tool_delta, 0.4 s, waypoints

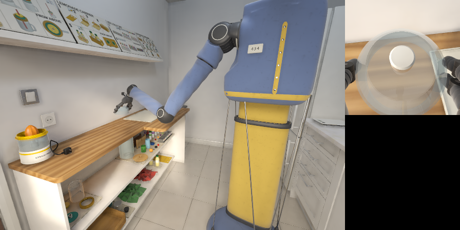R -484 342 1493, -53 78 32, 52 1 85, 132, tips 0 -80 177, 15 75 178, -15 75 178. Base. Camera 1328, 0 26 97, 100 0 0

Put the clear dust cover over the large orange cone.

R502358467513499484485t500510502i500491501m500491501 B500500500
